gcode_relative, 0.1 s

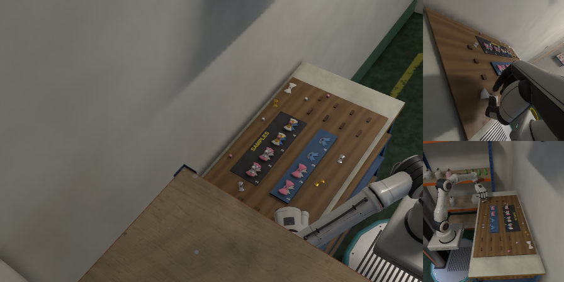R 432 395 878, 0 -17 -98, 61 -78 14, 6, tips 24 47 155, 25 87 157, 9 62 105, -14 57 93, -31 56 84. Base. Camera 73 996 2332, 45 -42 -79, -78 -62 -12

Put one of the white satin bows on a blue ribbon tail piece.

G91 G1 X0.0 Y-0.8 Z-3.5 A-0.5 B0.0 C0.0 S6.2
